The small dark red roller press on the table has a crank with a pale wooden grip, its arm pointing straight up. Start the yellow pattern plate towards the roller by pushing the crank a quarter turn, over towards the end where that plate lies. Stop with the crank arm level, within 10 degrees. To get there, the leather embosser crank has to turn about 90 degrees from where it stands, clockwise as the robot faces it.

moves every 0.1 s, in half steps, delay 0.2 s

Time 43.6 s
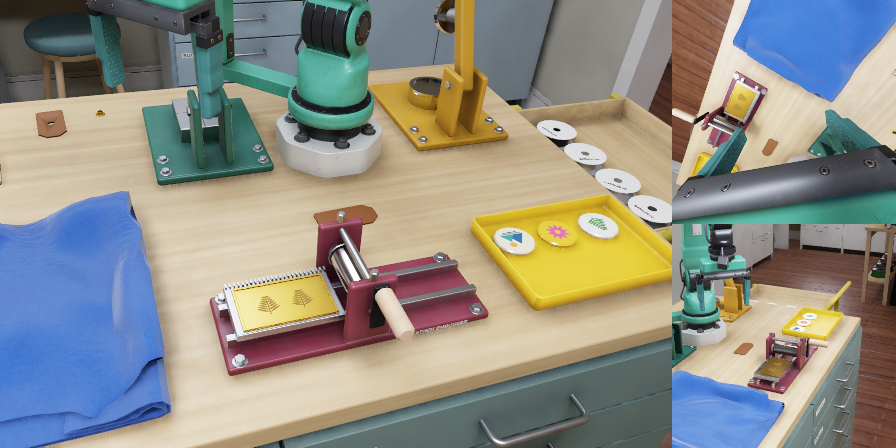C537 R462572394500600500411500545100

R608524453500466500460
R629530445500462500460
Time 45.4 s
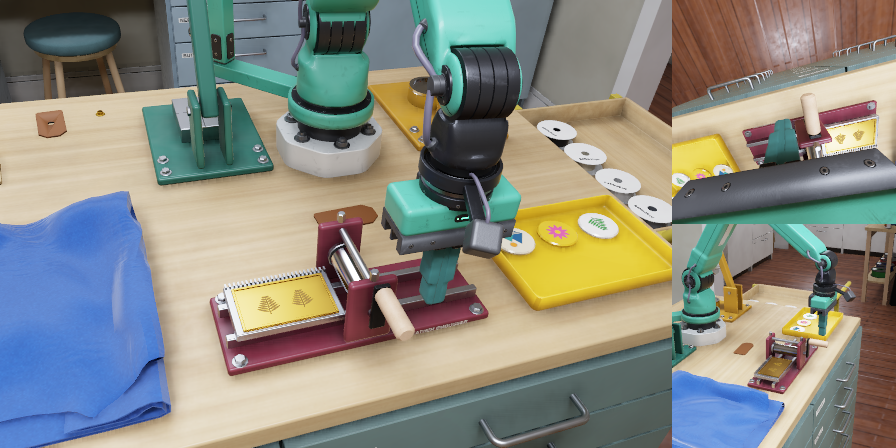C537 R532608363500600501405500468000

hold
hold
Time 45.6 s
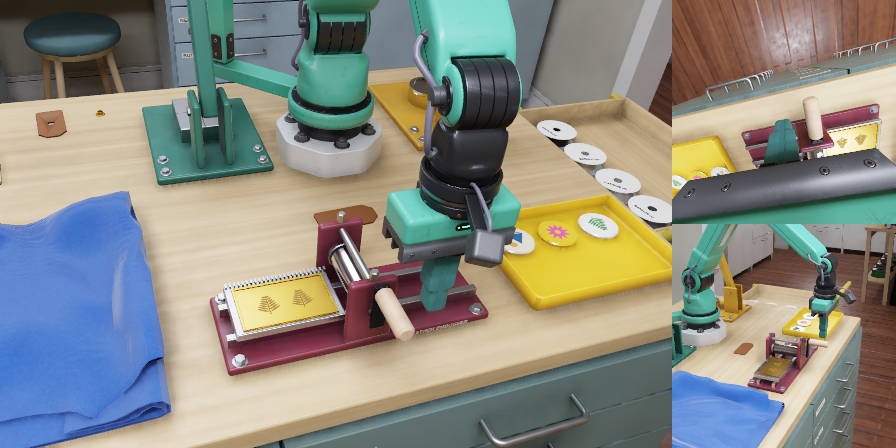C537 R532609363500600501405500468000

R489502495
R479504491
R464506485
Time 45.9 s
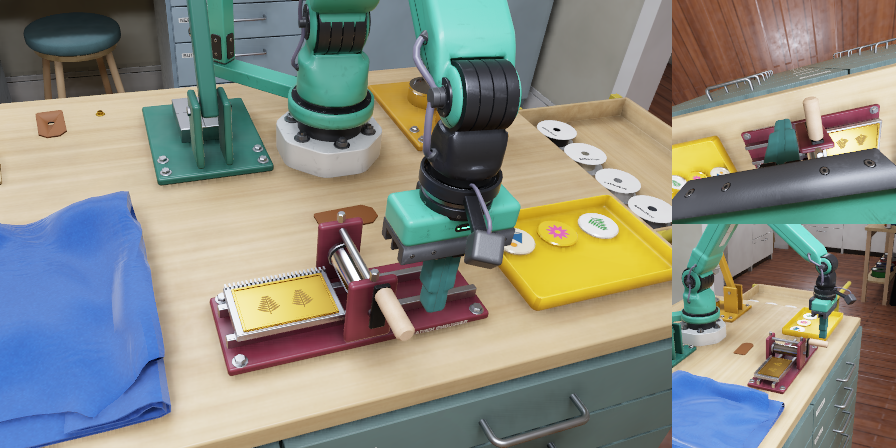C537 R532609363500600500405500468000

R458506483500498500500
R451506482
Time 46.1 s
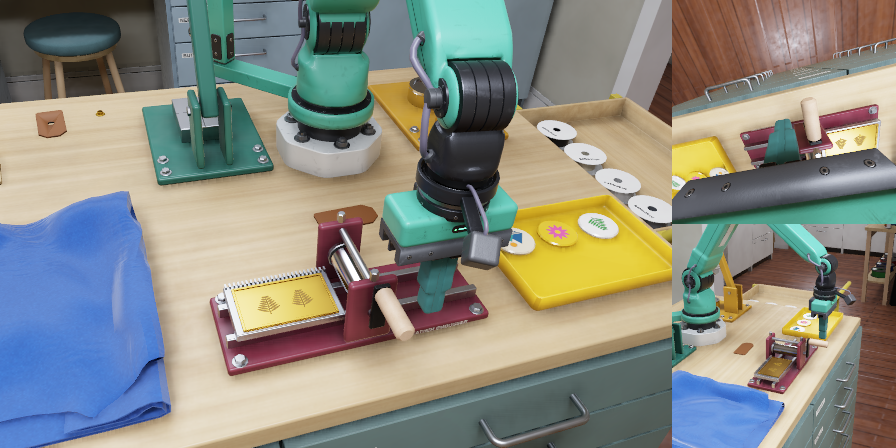C537 R530609362500600500405500468000

R451506482
R450510483
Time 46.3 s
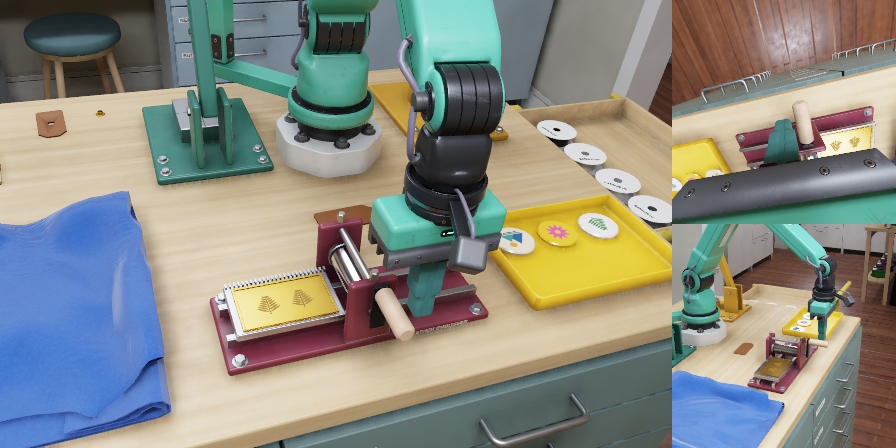C537 R527609361500600500405500467000

R453516483
R454524484
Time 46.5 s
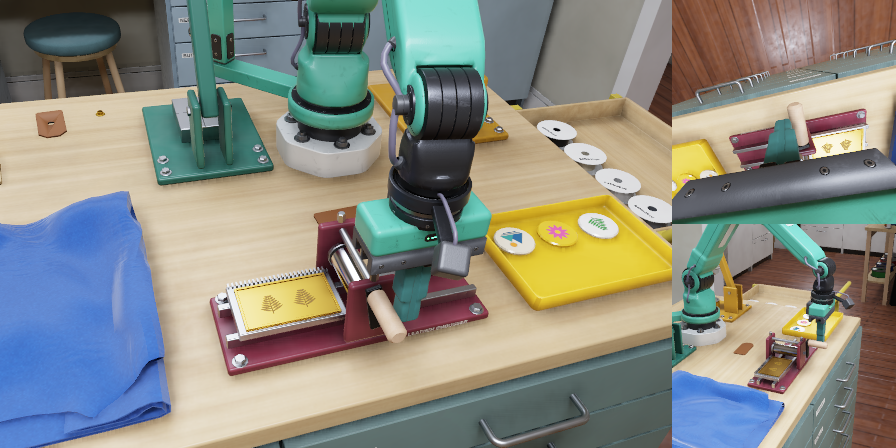C537 R523610359500600501406500467000

R459530486
R467532488
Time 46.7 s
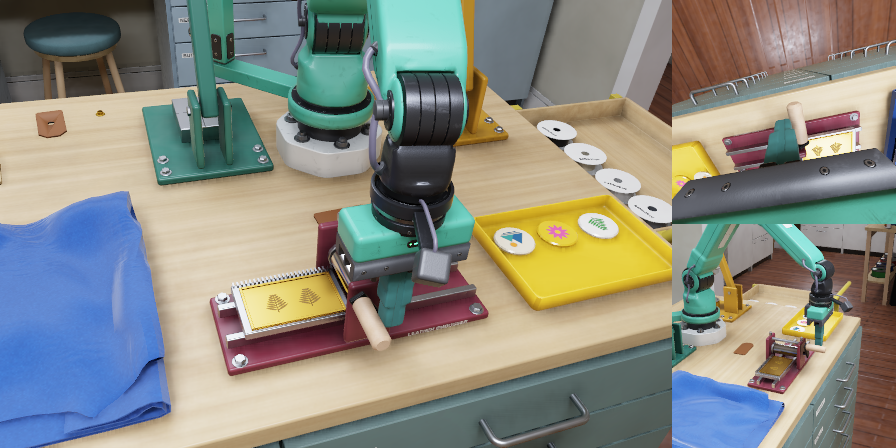C537 R519611358500600501406500467000

R476532491
R484526493
